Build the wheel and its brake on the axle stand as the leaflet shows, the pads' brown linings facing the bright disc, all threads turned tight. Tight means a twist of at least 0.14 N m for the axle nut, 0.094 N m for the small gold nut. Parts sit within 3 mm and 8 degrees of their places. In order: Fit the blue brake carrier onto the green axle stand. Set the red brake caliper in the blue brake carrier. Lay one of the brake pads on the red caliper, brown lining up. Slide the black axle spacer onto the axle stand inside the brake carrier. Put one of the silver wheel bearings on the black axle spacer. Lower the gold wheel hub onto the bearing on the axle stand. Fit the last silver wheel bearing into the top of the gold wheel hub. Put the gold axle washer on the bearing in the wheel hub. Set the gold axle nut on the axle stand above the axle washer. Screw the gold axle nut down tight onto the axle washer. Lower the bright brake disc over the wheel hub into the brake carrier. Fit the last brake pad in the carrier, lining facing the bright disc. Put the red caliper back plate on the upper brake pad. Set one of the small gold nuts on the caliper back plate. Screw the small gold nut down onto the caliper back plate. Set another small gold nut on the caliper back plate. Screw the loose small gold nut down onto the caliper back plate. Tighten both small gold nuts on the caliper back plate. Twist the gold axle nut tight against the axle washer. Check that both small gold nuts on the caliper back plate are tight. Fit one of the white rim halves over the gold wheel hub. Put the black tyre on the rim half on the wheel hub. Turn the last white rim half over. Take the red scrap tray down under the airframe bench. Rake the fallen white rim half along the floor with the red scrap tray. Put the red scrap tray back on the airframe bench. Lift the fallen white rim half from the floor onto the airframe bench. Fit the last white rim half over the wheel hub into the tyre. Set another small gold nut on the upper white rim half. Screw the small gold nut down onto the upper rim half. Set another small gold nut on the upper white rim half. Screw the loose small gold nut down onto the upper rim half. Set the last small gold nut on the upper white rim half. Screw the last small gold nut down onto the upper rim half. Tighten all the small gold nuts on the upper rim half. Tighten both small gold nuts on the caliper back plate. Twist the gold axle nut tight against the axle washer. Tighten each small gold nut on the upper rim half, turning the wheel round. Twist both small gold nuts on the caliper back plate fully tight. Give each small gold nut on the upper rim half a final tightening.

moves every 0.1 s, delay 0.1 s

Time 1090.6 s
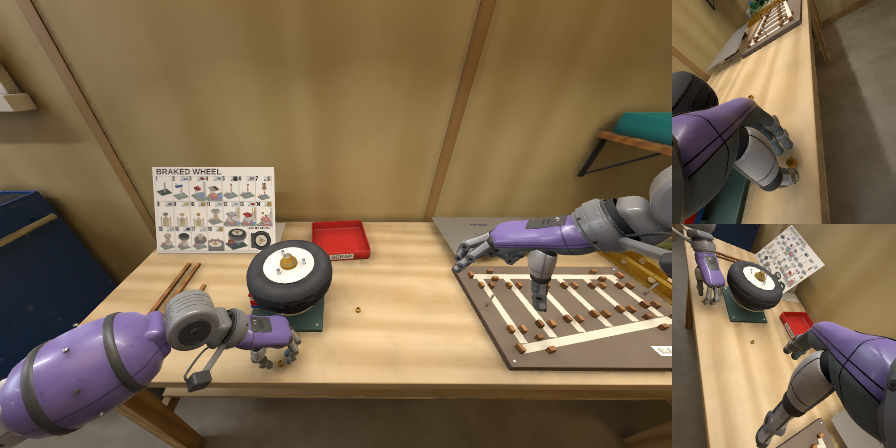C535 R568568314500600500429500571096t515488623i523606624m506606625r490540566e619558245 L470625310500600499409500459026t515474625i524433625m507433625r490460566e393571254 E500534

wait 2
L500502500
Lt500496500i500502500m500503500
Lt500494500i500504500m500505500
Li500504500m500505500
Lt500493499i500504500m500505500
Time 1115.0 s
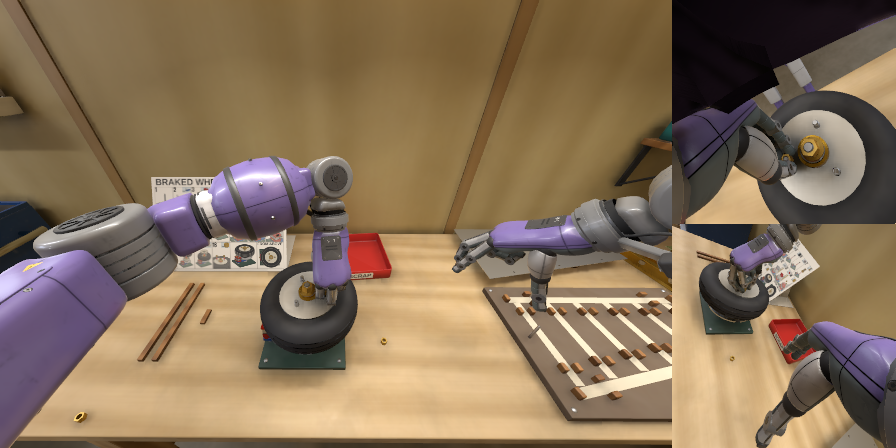C535 R568568314500600500429500571096t515488623i523606624m506606625r490540566e619558245 L496586327498597525489475596007t516464624i523443625m506443625r490457556e438539301 E500534

Lt499490497i499507498m500505498
L501500501501498500500t500497499i500502499m500502499
L501500501501496500500t500501500i500499500m500499500
L501500501500493500500t500501500i499499500m500499500
L501500501500487500500t500502500i499498500m500498500
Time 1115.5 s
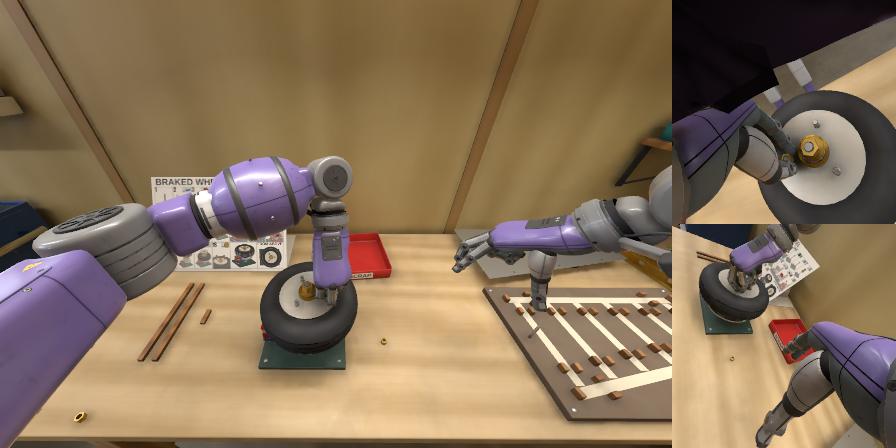C535 R568568314500600500429500571096t515488623i523606624m506606625r490540566e620558245 L496586327497597526487474596009t516465624i524442626m506442625r490457556e437539301 E500534

L501499501500471500500t500502500i500498500m500498500
L501499501500454500500t500503500i500497500m500497500e481502495
L502498501500445500500
L501498501500444500500i500498500
L501498502500442500500i500499499e474500491
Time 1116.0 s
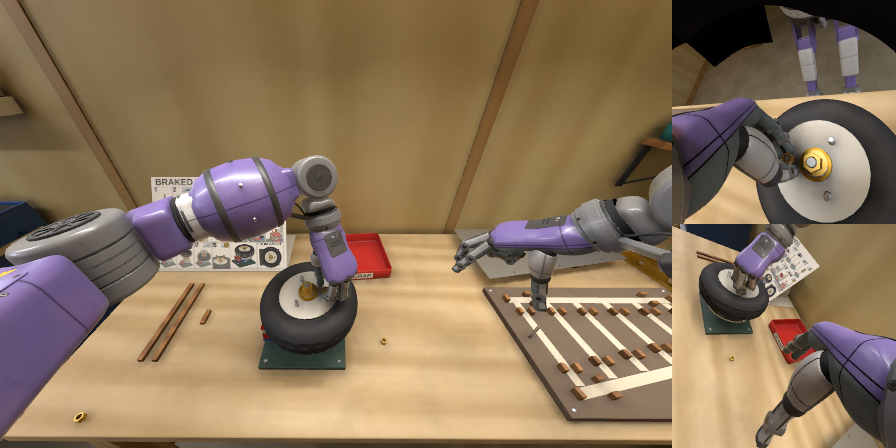C535 R568568314500600500429500571096t515488623i523606624m506606625r490540566e619558245 L496586327483597520436474572016t516469625i524438626m506438626r490457556e431540299 E500534

L501499502500442500500r500501504
L500499502500443499500t499500500r500502506
L500500501500443499500r500503507e481496492
L499501501499442499500r500501505
L500501501499442499500r500500504
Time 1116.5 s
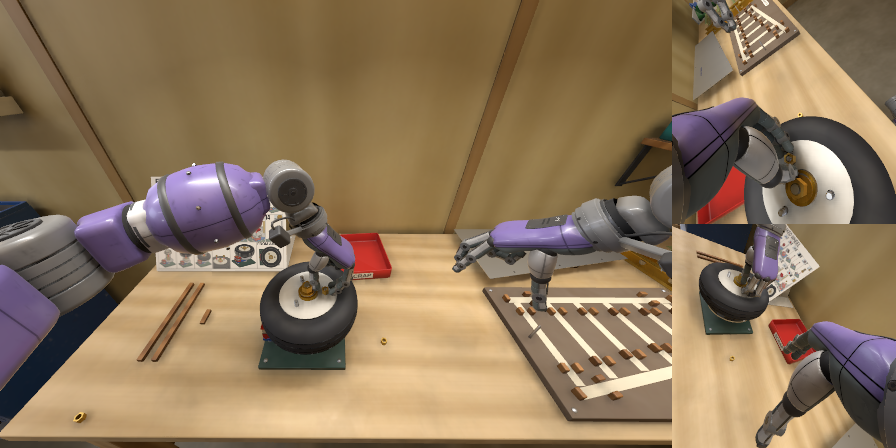C535 R568568314500600500429500571096t515488623i523606624m506606625r490540566e619558245 L496585327474597496405474483017t515469624i524437625m506437626r490460562e419539295 E500534

L499501501500443500500
L499502501500443500500e504496502
L499502501500443500500r500500501
L499502501500447500500
L499502500500466500500
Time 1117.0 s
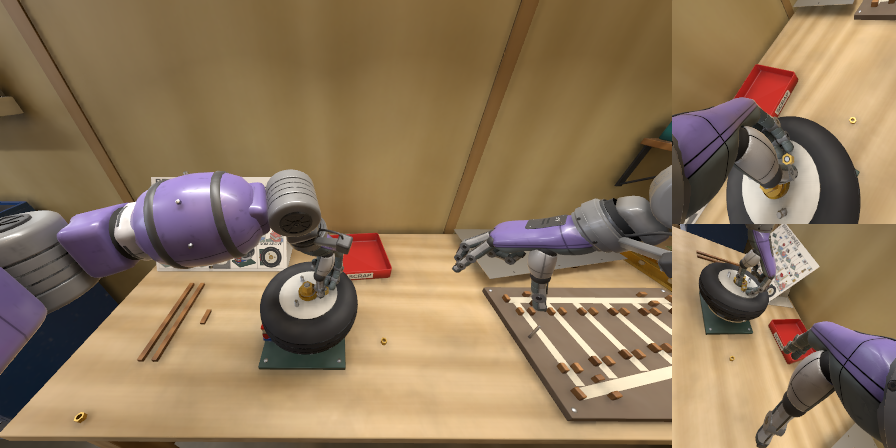C535 R568568314500600500429500571096t515488623i523606624m506606625r490540566e619558245 L496586327491597476465474410017t515469624i524437625m506437626r490460566e419538295 E500534

L500501500500487500500
Li500500501
L500501500500500500500
hold
hold
L500501499499502500500t500497500i500502500m500503500
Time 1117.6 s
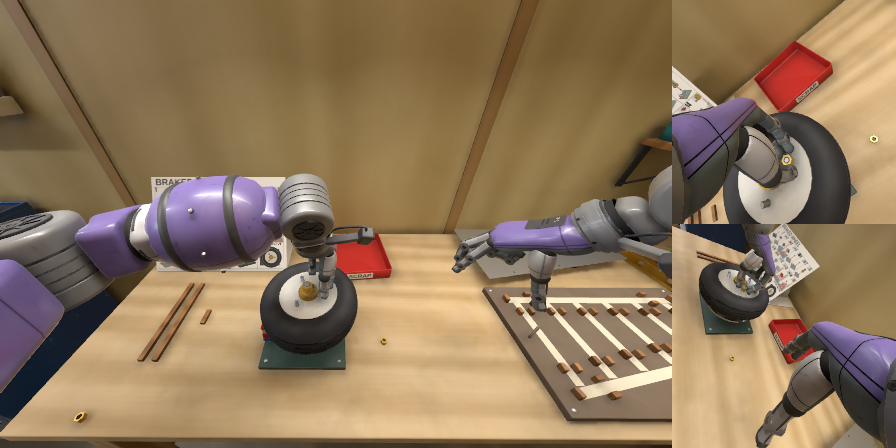C535 R568568314500600500429500571096t515488623i523606624m506606625r490540566e619558245 L496586327499597475494475403016t515469624i523438625m506437625r490460566e422539296 E500534

L500501499499503500500t500495500i500505500m500505500
L500501500500504500500t500495500m500506500
L500501500500505500500t500499500m500506500
L501501500500509500500i500499500m500506500
L501501500500514500500t500494498i500503499m500502499
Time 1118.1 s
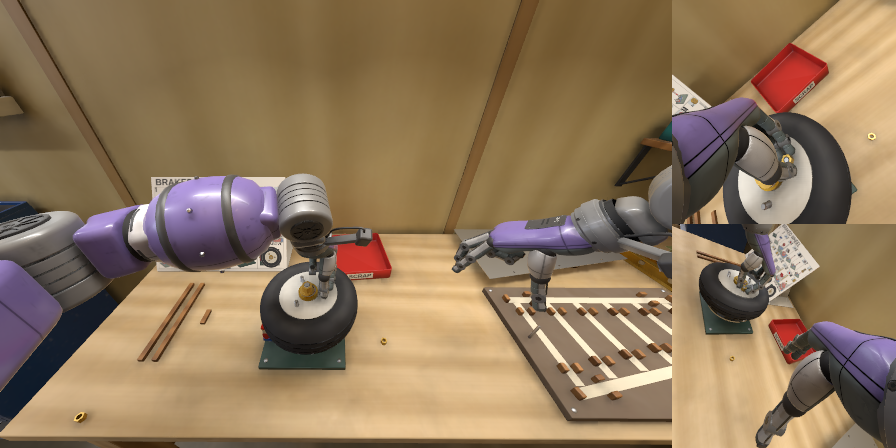C535 R568568314500600500429500571096t515488623i523606624m506606625r490540566e619558245 L496586327497597475489475404009t515467625i524442626m506443626r490460566e421539296 E500534

L501500499500530500500t501487496i499505498m500503497r500500498e492496497
L501500499500545500500t501482494i499507497m500504496r500500497
L501500499500554500500t500488497i499505499m500503498r500500497
L501500499500556500500t500489496i499505498m500504498r500500497
L501500499500557500500t500488496i498506498m499505498r500500497
